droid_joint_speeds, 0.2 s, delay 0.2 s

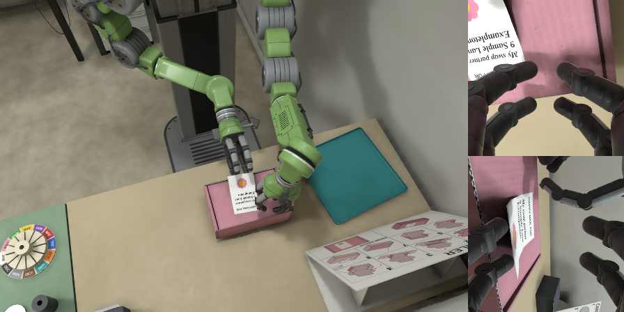R joints -46 -57 75 74 -51 -59 88, 495 -24 909, 96 -2 -29, 29 0 96, 64, tips 19 -40 147, 18 40 147, -18 40 146, -18 -39 146. L joints -14 28 36 47 136 140 33, 604 25 888, -2 -17 -99, 33 93 -17, 15, tips 18 16 147, 18 -15 147, -18 -16 147, -18 16 147. Torso joints 666. Base. Camera 925 -189 1826, -46 15 -88, 30 95 1

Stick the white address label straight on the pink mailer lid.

[-0.12, 0.26, -0.02, -0.19, 0.07, -0.47, 0.20, 0.49, 0.000, 0.000, 0.000, 0.000, 0.000, 0.000, 0.000, 0.000, 0.000, 0.000, -0.007, 0.005, 0.12, -0.09, -0.14, 0.15, 0.25, -0.13, 0.16, 0.87, 0.000, 0.000, 0.000, 0.000, 0.000, 0.000, 0.000, 0.000, 0.000, 0.000, 0.000, 0.000, 0.000, 0.000, 0.000, 0.00]
